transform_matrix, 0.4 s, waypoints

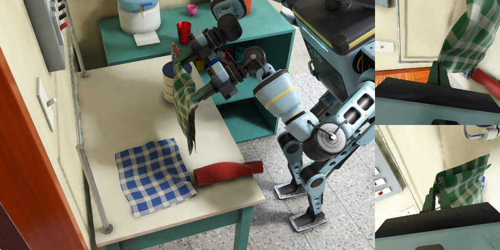R 655 -55 415, 88 0 -47, -47 0 -88, 12. L 658 152 416, 88 0 -47, -47 0 -88, 2. Base. Camera 910 996 1145, -18 -70 -69, -96 28 -3
right matrix: -0.005 -0.472 0.881 0.655 -1.000 0.004 -0.003 -0.055 -0.002 -0.881 -0.472 0.415; gripper: 0.012
left matrix: 0.001 -0.473 0.881 0.658 -1.000 -0.003 0.000 0.152 0.002 -0.881 -0.473 0.416; gripper: 0.002
base: 0.000 0.000 0.000

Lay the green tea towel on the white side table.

right matrix: 0.001 -0.556 0.831 0.685 -1.000 0.001 0.002 -0.058 -0.002 -0.831 -0.556 0.360; gripper: 0.009
left matrix: 0.010 -0.563 0.826 0.687 -1.000 -0.006 0.008 0.157 0.001 -0.826 -0.563 0.361; gripper: 0.004
